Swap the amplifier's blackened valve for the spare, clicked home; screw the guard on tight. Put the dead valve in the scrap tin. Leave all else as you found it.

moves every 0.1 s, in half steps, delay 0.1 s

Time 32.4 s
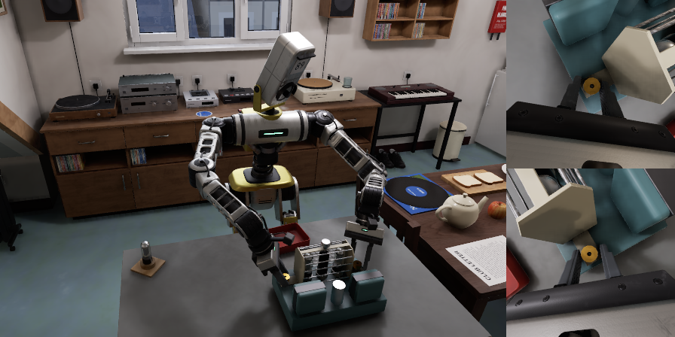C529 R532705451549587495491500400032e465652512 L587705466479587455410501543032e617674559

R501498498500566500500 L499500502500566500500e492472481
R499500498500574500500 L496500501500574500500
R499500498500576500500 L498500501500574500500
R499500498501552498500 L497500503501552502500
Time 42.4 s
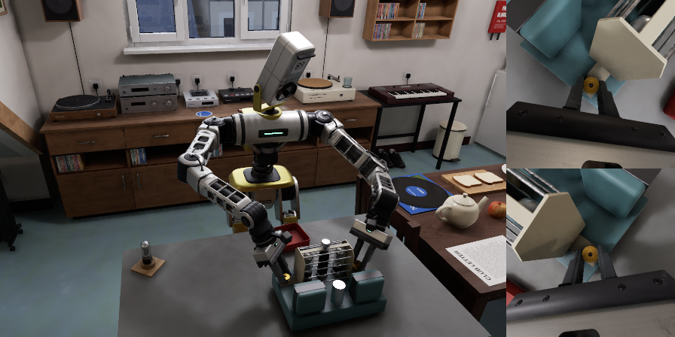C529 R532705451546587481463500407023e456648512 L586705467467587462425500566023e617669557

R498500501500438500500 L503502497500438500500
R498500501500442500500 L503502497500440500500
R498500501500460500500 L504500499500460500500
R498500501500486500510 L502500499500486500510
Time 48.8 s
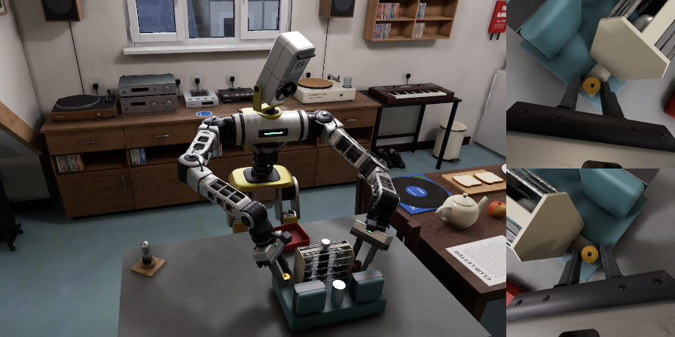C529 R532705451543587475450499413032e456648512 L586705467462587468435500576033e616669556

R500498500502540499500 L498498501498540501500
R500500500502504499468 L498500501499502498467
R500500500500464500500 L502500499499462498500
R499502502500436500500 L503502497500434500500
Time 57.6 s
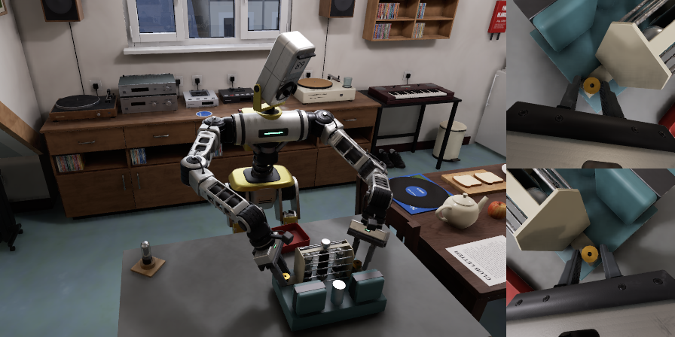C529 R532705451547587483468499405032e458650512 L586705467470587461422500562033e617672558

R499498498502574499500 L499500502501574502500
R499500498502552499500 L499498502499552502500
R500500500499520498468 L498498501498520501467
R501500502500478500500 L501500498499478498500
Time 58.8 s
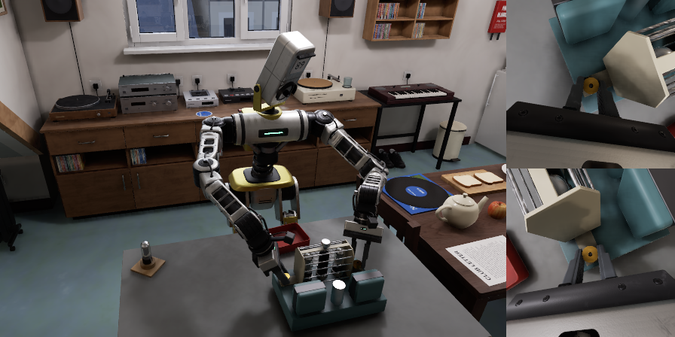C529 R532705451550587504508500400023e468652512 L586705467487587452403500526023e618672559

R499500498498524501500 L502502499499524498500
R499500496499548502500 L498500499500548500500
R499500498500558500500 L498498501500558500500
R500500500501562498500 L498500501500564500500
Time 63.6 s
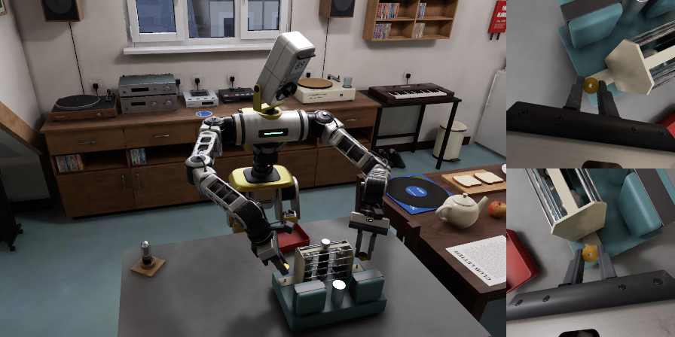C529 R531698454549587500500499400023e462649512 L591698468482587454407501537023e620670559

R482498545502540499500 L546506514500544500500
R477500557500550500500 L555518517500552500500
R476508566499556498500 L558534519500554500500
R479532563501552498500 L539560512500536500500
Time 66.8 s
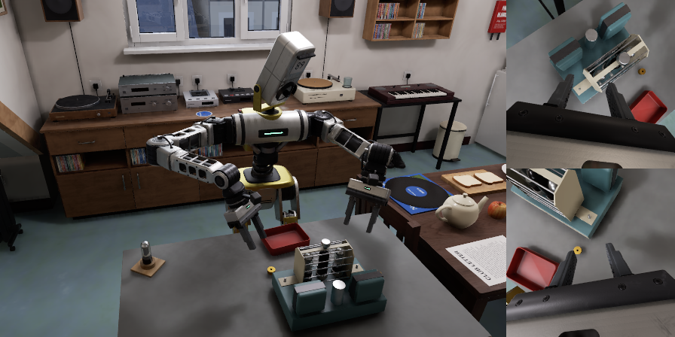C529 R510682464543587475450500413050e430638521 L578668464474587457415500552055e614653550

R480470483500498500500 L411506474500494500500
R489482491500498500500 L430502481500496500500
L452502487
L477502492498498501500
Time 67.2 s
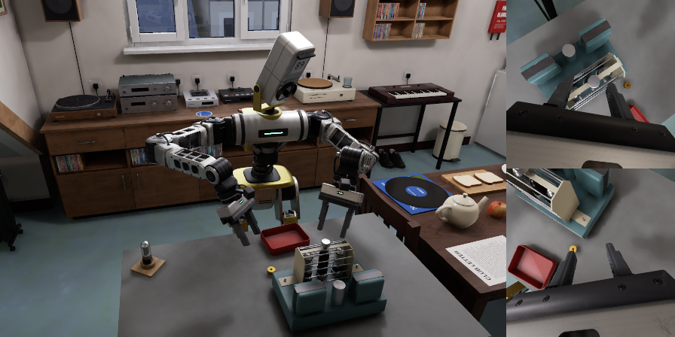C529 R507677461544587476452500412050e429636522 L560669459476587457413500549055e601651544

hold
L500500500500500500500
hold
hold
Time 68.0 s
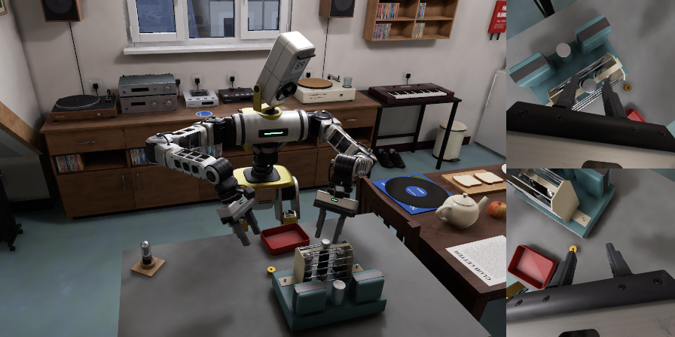C529 R507677461544587476452500412050e429636522 L558676458476587456412500548040e600653543

L501520502
L500506500500500500460
hold
hold
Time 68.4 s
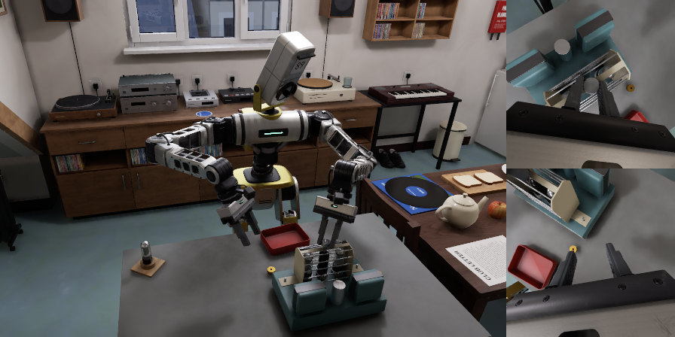C529 R507677461544587476452500412050e429636522 L558679459476587456412500548025e601656544

hold
L500498500
L500486500
L500472500
L498456501
L499444502
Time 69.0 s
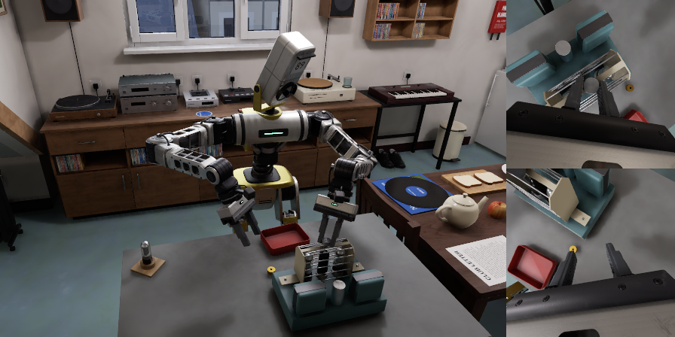C529 R507677461544587476452500412050e429636522 L559677458476587457412500548025e600654543

L500424500e486462494
R504500501 L502408501
R528498496500494500500 L513406509
R556496492500486500500 L534416517
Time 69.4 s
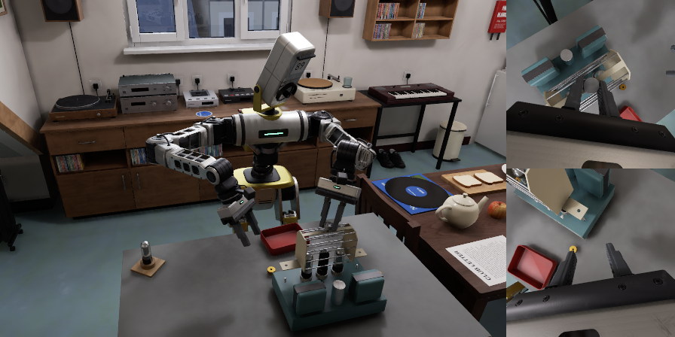C529 R507677461544587476452500412050e430637522 L559661459476587457412500548025e597646542

R583496490500482500500 L565452531
R597494488500478500500 L592486544
R602494487498478501500 L602504549
R603494488498478501500 L605504551
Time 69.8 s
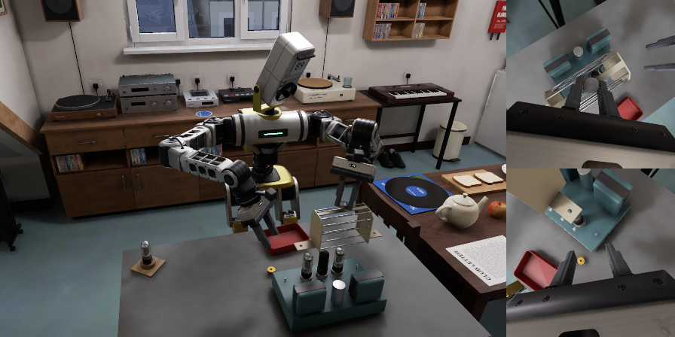C529 R524676458547587482464501407050e444637516 L571650465476587456412501548025e606642546

R600494492500478500500 L601504552500500500500
R596498495500478500500 L598502550
R588506503499482498500 L588502543
R576510509498486499500 L573502537e537514535
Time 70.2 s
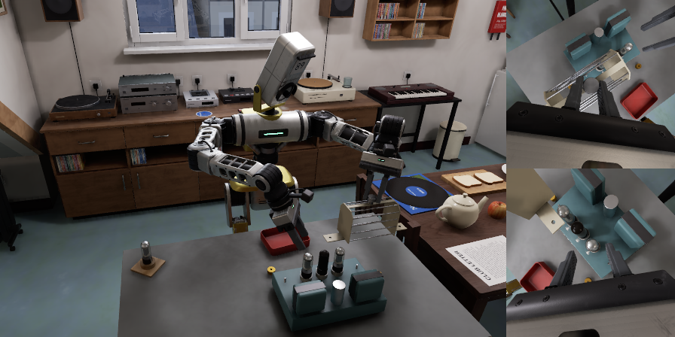C529 R546675457549587491480501402050e468637512 L593651476476587456412500548025e623646556

R555510511498488501500 L554502528
R540508509500492500500 L541500519
R520506505 L522498510
R505502503 L506498505
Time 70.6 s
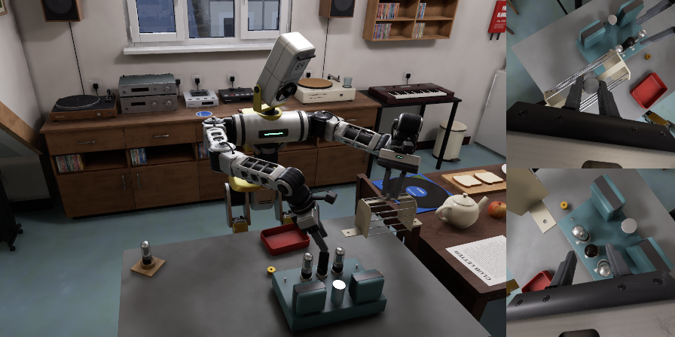C529 R559677459549587495490500401050e483638514 L606652483476587456412500548025e629649563

hold
hold
R500524500500500500496
R500548500
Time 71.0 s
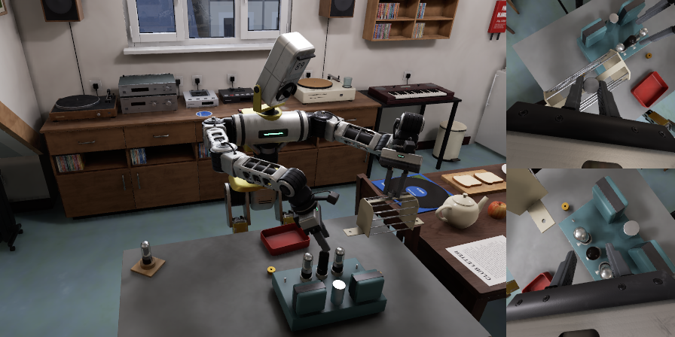C529 R560677459550587495489500401050e483638514 L607652483476587456412500548025e630649563

R500554500
R500548500498500501496
R500542500
R500536500
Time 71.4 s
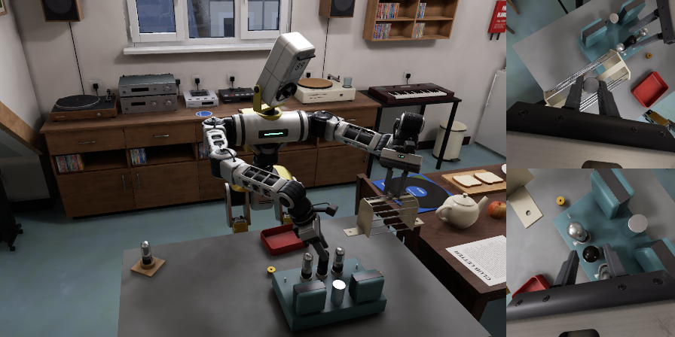C529 R560688459549587495490500401042e482644513 L607652483476587456412500548025e630649563

R500520500
R500506500500500500481
hold
hold
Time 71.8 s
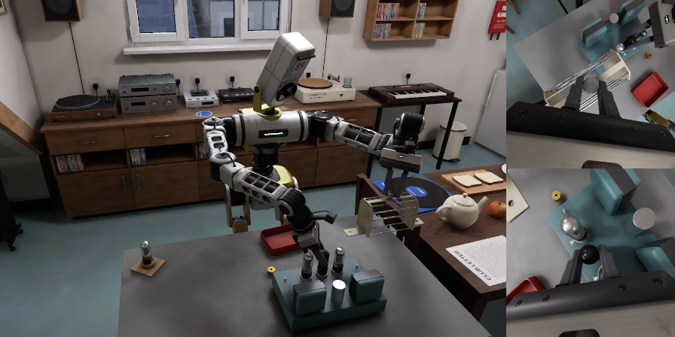C529 R560693459549587495490500401028e482646513 L607652483476587456412500548025e630649563

hold
R500498500500500500493
R500490500500500500504
R500482500
R500470500
R498462501
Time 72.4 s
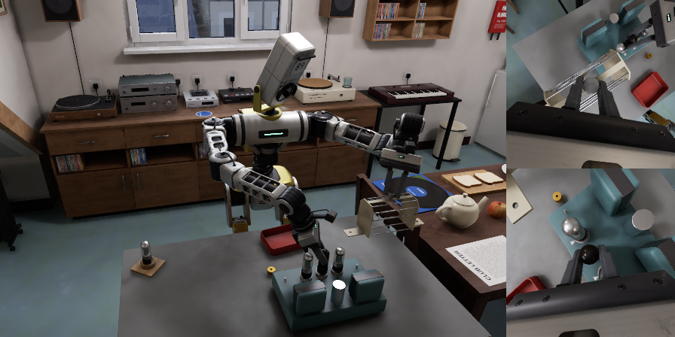C529 R560691459549587495490500401027e482646513 L607652483476587456412500548025e630649563

R500452500
R500428500
R499406504
R497398511502498506500
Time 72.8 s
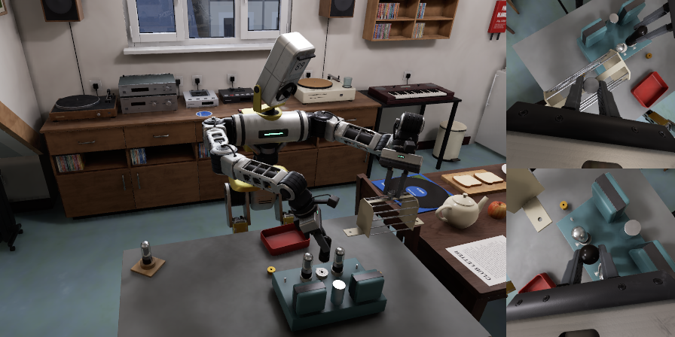C529 R560678459549587495490500401027e483640514 L607652483476587456412500548025e630649563

R487424550502490529500
R477462592503482553500e520438519
R467500614501478568500
R465528621501478573500
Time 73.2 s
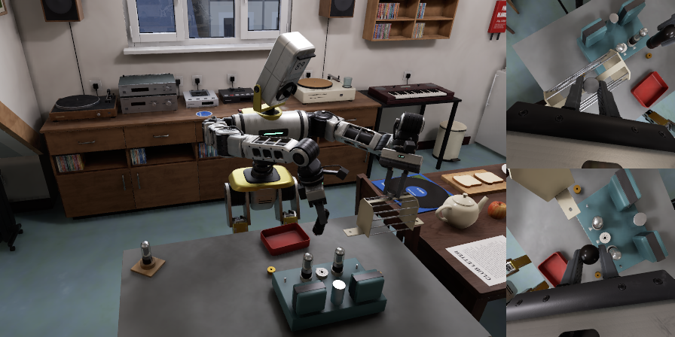C529 R556664473525597499499499400027e487627517 L607652483476587456412500548025e630648563

R465554616498478571500
R467568608495480568500
R471578598493482560500
R474582589493482554500e549512519
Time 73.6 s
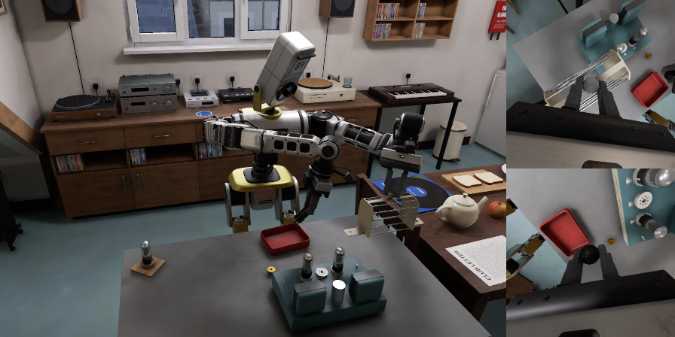C529 R549676497475597495515499401027e493623520 L607652483476587456412500548025e630648563

R476578576493484546500e550508523
R481564564492488538500e550516521
R487548550494492529500e541522517
R491534534495494520500e529518514
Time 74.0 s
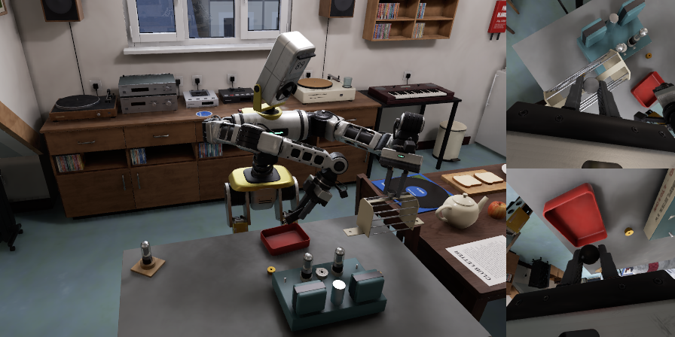C529 R544691512446583485526500403027e503626525 L607652483476587456412500548025e630648563

R495518518499496511500
hold
hold
hold
R484524496495500512500
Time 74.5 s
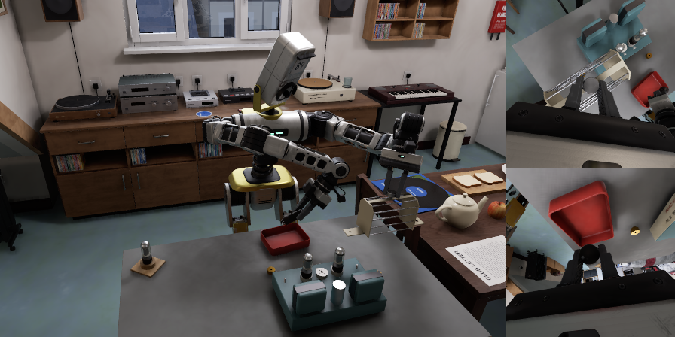C529 R543694515441579483528500404027e507628527 L607652483476587456412500548025e630648563

R469550493492500523500
R467562493493500527500
R473562493492500523500
R484556496496500514500
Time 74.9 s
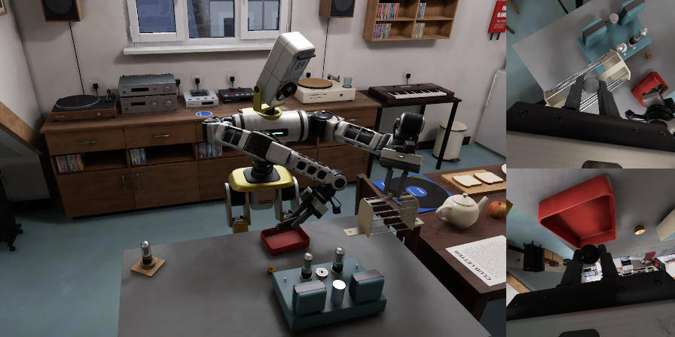C529 R538703514430569480528500404027e511635528 L607652483476587456412500548025e630648563

R493546498
R500536500
R501528502
R500514500
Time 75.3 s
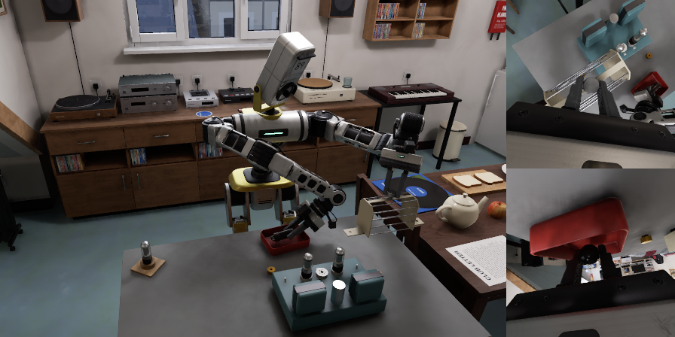C529 R536714513426564479527500404027e514644529 L607652483476587456412500548025e630648563

R500504500
hold
hold
R500500500500500500515
hold
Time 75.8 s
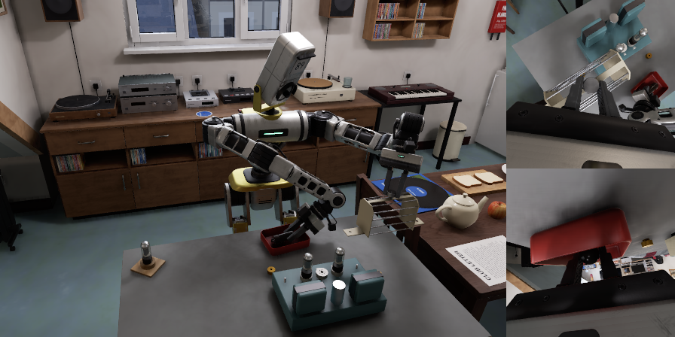C529 R536715513426564479528500404027e514645529 L607652483476587456412500548025e630648563

hold
hold
hold
hold
R507484502501500496500
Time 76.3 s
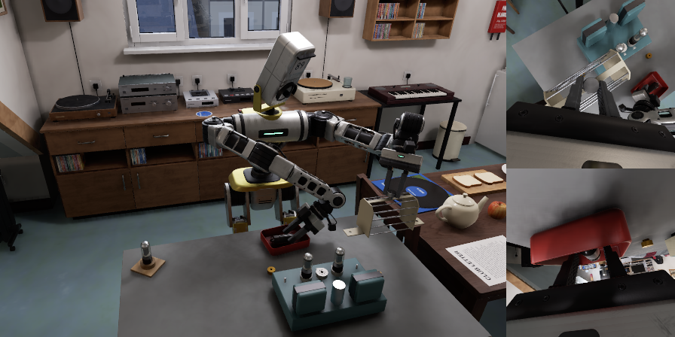C529 R536716513426564479528500404042e514645529 L607652483476587456412500548025e630648563

R518456505504500486500
R518430505506500477500
R509414503507504473500
R476424495505510476500
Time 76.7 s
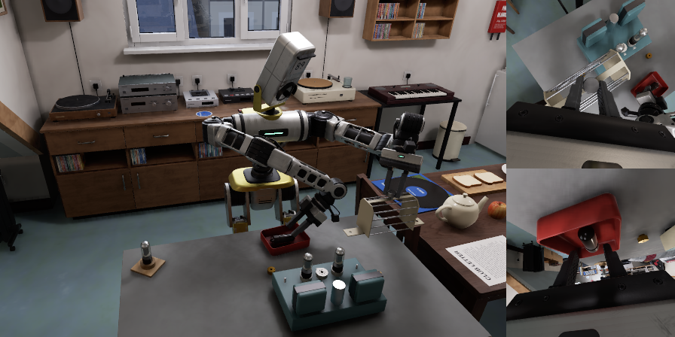C529 R539707514433571481528500404042e511637527 L607652483476587456412500548025e630648563

R427452480506516484500
R392474467503518489518e389448464
R379484465502520493500e384454474
R378486467501520496500
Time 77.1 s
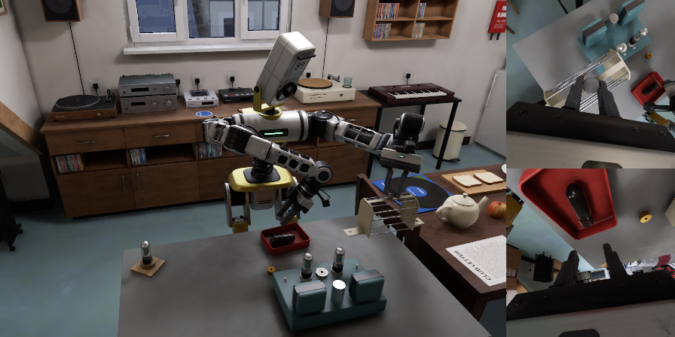C529 R526695510442581489518500402051e491624519 L607652483476587456412500548025e630648563

R378488467501520496500
R379488465500520494500
R379490465500520494500
R380492467501520496500
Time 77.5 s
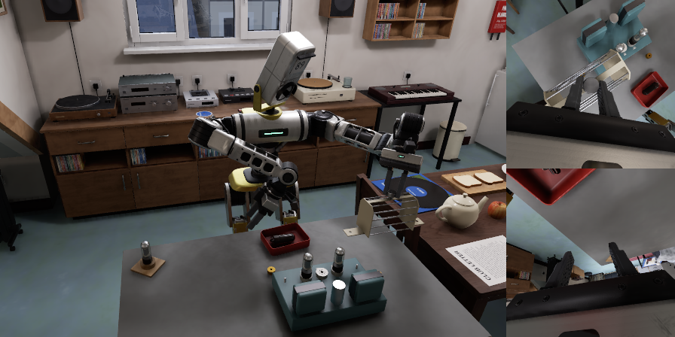C529 R499692502445584498503499400060e464619517 L607652483476587456412500548025e630648563

R380492467501520496500e395500525
R380494467500520494500e403498533
R382496466498520494500e410506535
R384498465498520494500e417514537
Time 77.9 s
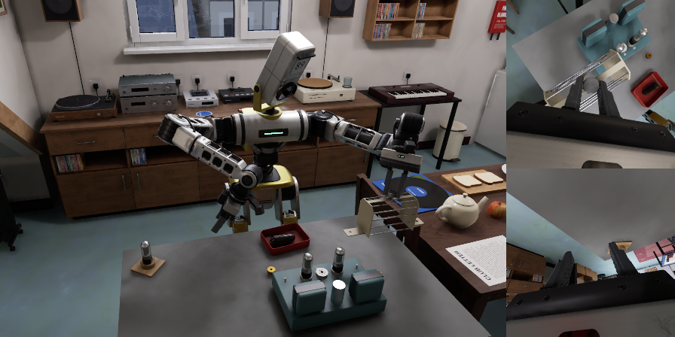C529 R473691495450586506488500401060e440618522 L607652483476587456412500548025e630648563

R384500465499518496500
R384500467499518496500
R384498467498518494500
R390498468496518495500e450532529
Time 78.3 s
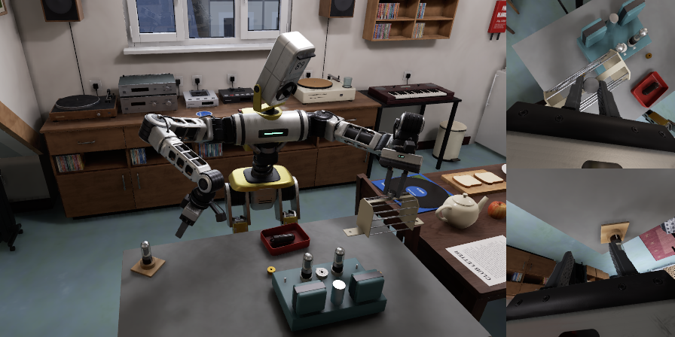C529 R448691487455589513474500404060e423622530 L607652483476587456412500548025e630648563

R402500472497516497500
R420502478499512498500
R441500482498510499500
R464498490
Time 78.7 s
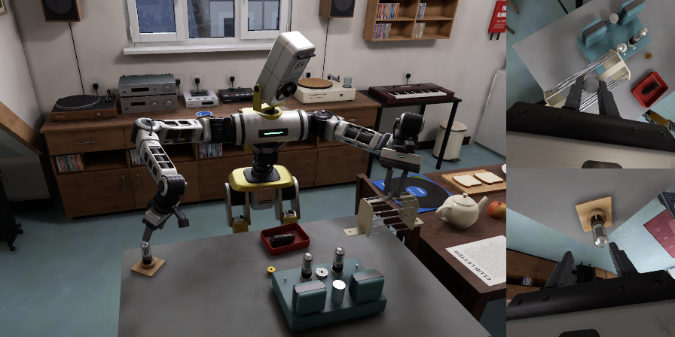C529 R426691481461590517462501407060e415628535 L607652483476587456412500548025e630648563

hold
R498500499
hold
R500500500
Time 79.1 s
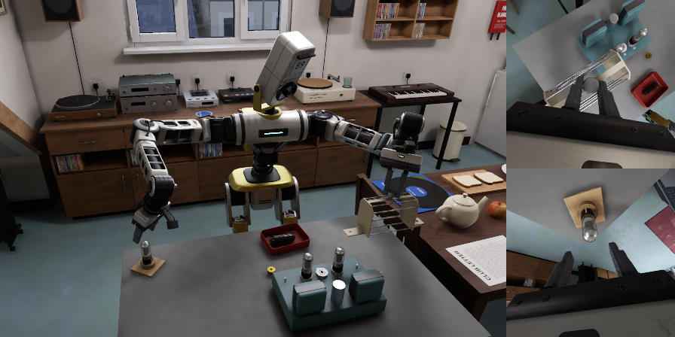C529 R421690480461591517460500408060e414628535 L607652483476587456412500548025e630648563

R499510498500502500490
R499532496e502516493
R498546494e502526491
R499548496
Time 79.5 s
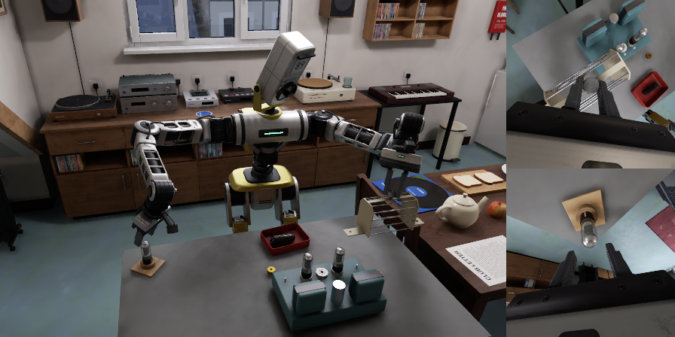C529 R421695479461591517459500409050e414630535 L607652483476587456412500548025e630648563

R500542500500500500496
R500536500
R500526500
hold
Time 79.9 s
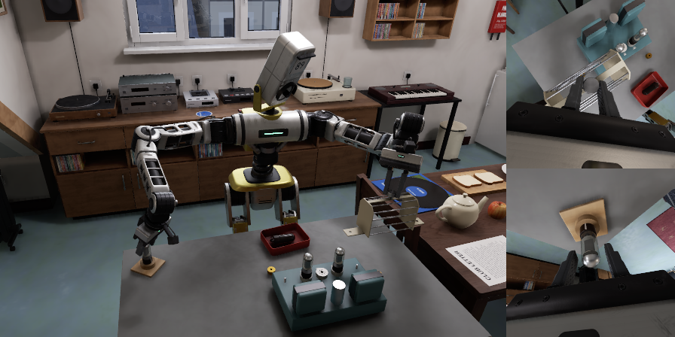C529 R421704479461590517459500409046e415634533 L607652483476587456412500548025e630648563

R500502500500498500477
hold
hold
hold
R500488500500500500493
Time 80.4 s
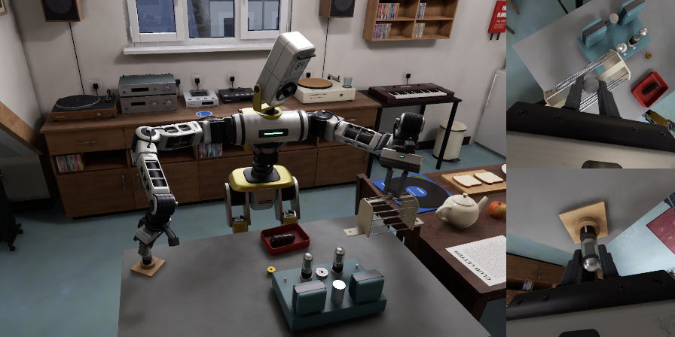C529 R421705479461590517460500408027e415635533 L607652483476587456412500548025e630648563

R502470499500500500504
R508448500500492500500
R516430497500480500500
R534418496500470500500
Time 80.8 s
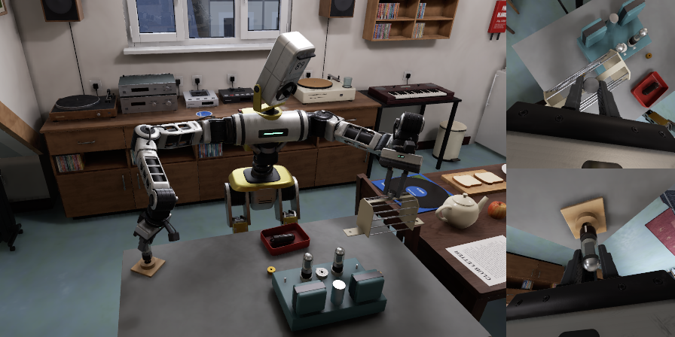C529 R422698478461591516462500407027e414633534 L607652483476587456412500548025e630648563

R558414491500460500500
R583428486500452500500
R606456484500448500500
R620476481500448500500
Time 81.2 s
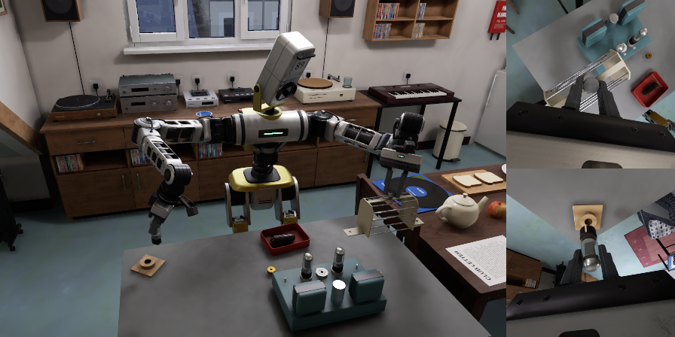C529 R434681476458591503491499400027e416626534 L607652483476587456412500548025e630648563

R623482480502450499500
R625484480502450499500
R626484482500448500500
R624482482499448498500e569478471
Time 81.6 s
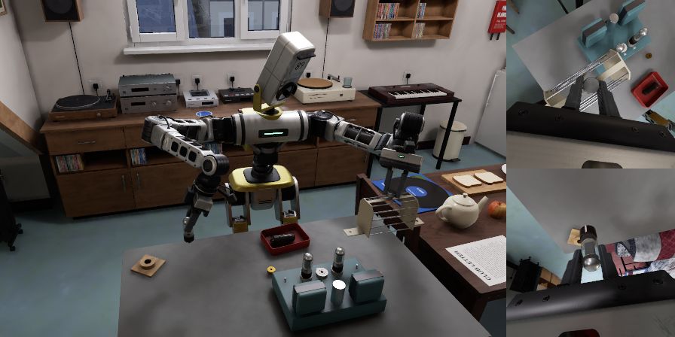C529 R461677472459591488529501404027e429622526 L607652483476587456412500548025e630648563

R623482480499448498500
R625482480500448500500
R626484482500448500500
R626484482499448498500
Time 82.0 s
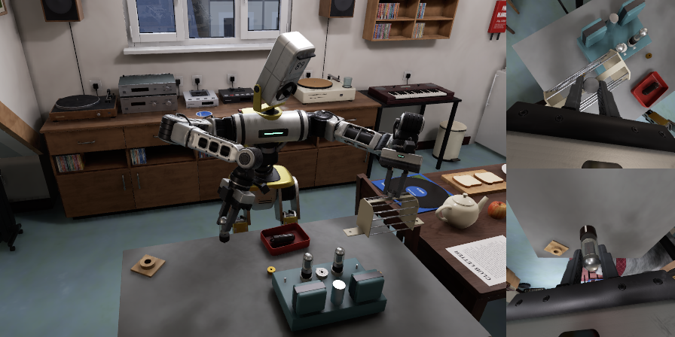C529 R488673468467591473564501423027e445618520 L607652483476587456412500548025e630648563

R627482479498448499500
R627482479498448499500
R628482481500448500500
R626482482500446500500
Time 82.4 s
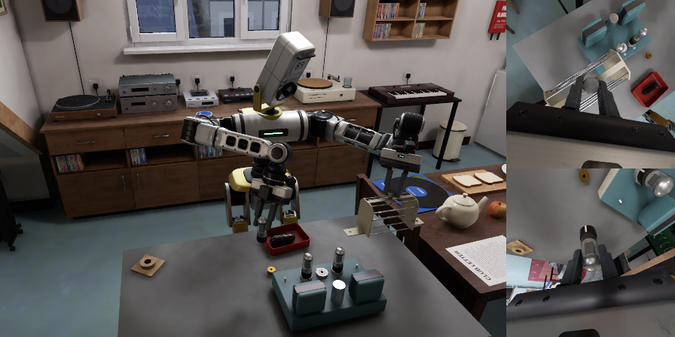C529 R516669464480591463589500454027e463618517 L607652483476587456412500548025e630648563

R627482479499446498500
R625486480498446499500
R623496480498446499500
R598522486498452499500
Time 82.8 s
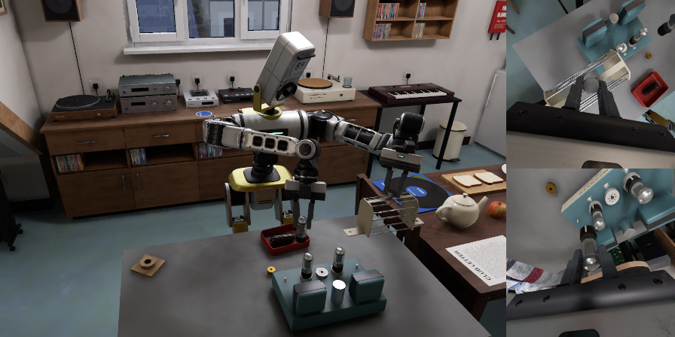C529 R545666461497591458600500493027e483621518 L607652483476587456412500548025e630648563

R555560490498464501500
R521576494500476500500
R503572497499486498500
R498558499499494498500
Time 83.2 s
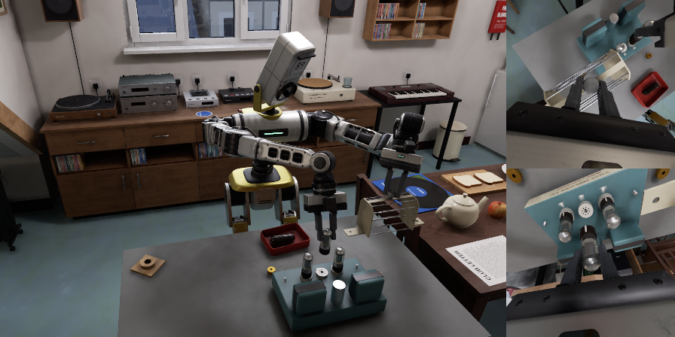C529 R559676459508591459598501522027e493629519 L607652483476587456412500548025e630648563

R498550501
R498534501
hold
hold
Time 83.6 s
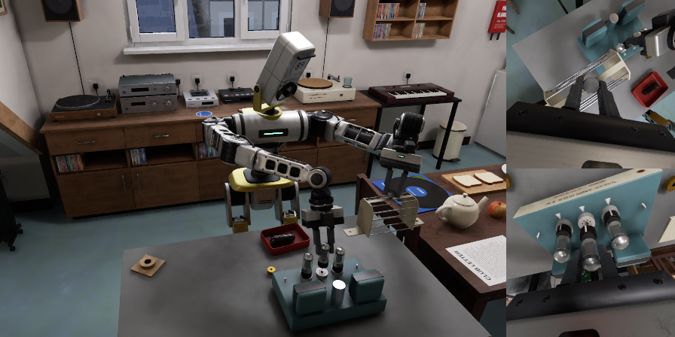C529 R559687459510591459597500524027e491634517 L607652483476587456412500548025e630648563

R500500500
hold
R500502500
R502506499
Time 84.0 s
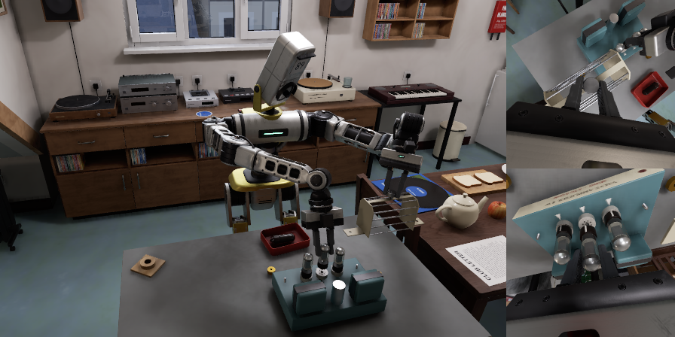C529 R559687459510591459597500524027e491634517 L607652483476587456412500548025e630648563

R502510499
R500512500
R498510499
R498510499
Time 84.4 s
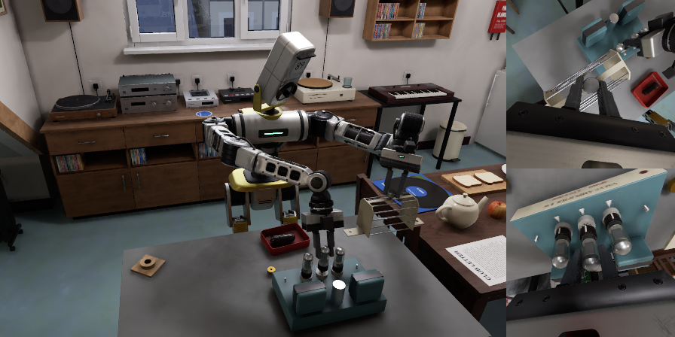C529 R559690458510591459597500524027e491635517 L607652483476587456412500548025e630648563

R500510500
R501512502
R501510502
R500510500
